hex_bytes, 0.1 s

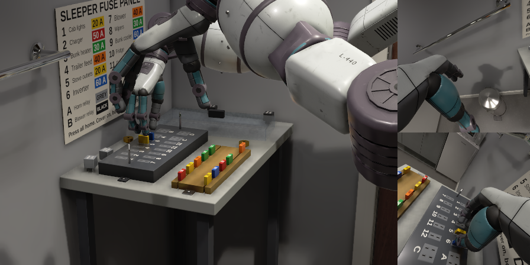R -136 509 1601, -3 100 -3, -51 -4 -86, 27, tips 22 31 153, 34 78 154, 9 79 154. L -64 307 1113, 0 100 0, 100 0 1, 119, tips 21 13 152, 30 -130 154, 6 -130 154. Base. Camera 1408, 0 31 95, 100 1 0

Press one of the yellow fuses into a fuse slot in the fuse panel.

8817AE7D280A7F68E5C648018357FE800800800800800800800800800800800800000800800800800800800800800800800800800
